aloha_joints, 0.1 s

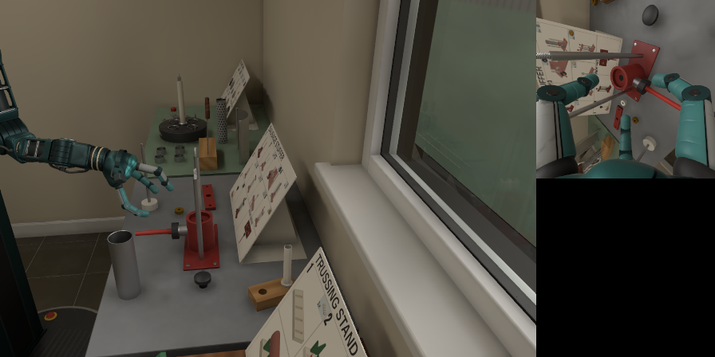R joints 28 0 100 59 -37 134, 549 -107 203, 64 18 -74, -77 12 -63, 88, tips 0 -52 152, 45 26 153, -45 26 153. Torso joints 845. Base. Camera 934 -1087 766, -8 89 -45, 100 9 1
[0.484, 0.008, 1.739, 1.029, -0.645, 2.334, 0.59, 0.000, -0.052, 0.152, 0.045, 0.026, 0.153, -0.045, 0.026, 0.153, 0.845, 0.000, 0.000, 0.000]

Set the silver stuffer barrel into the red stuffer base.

[0.497, -0.001, 1.894, 0.756, -0.739, 2.483, 0.60, 0.000, -0.052, 0.152, 0.046, 0.026, 0.153, -0.046, 0.026, 0.153, 0.845, 0.000, 0.000, 0.000]
